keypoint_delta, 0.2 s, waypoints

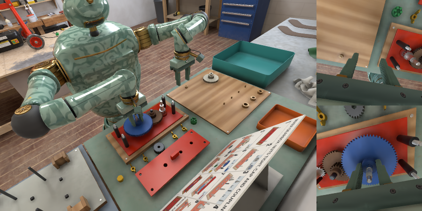R -154 509 483, 0 100 0, -77 0 -64, 30. L 65 444 665, 0 100 0, -77 0 -63, 50. Base. Camera 585, -8 66 74, 99 12 0

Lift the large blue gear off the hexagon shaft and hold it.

R499485500495500494509500506 L500499501500500499500501498 B500499500
